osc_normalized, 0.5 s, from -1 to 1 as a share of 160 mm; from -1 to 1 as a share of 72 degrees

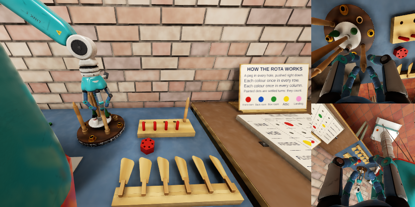R 299 -298 1256, 11 40 -91, -87 48 11, 40, tips 0 -26 123, 27 0 123, 0 27 123, -27 0 123. L 236 496 955, 0 -1 -100, 99 -11 0, 30, tips 0 22 123, 22 0 123, 0 -22 124, -22 0 123. Base. Head 46 28. Camera 139 66 1166, 61 63 -47, 72 -70 0

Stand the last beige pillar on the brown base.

[0.000, 0.000, 0.000, 0.000, 0.000, 0.000, 0.37, 0.000, 0.000, 0.000, 0.000, 0.000, 0.000, 0.000, 0.000, 0.000, 0.000, 0.000, 0.000, 0.200, -0.138, 0.238, 0.000, 0.000, 0.000, 0.49, 0.000, 0.000, 0.000, 0.000, 0.000, 0.000, 0.000, -0.007, 0.000, -0.008, 0.000, 0.000, 0.000, 0.000, 0.000, 0.000, 0.000]
